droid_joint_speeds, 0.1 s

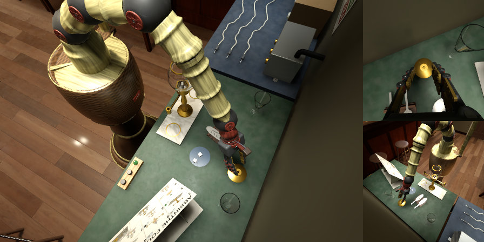R joints 8 50 14 86 -54 10 -110, 772 -140 950, 38 -19 -91, -44 -90 0, 50. Torso joints 407. Base. Camera 701 -433 1862, -23 39 -89, 91 40 -6

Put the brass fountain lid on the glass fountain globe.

[0.01, 0.10, -0.07, -0.05, 0.08, 0.00, -0.09, 0.62, 0.000, 0.000, 0.000, 0.00]
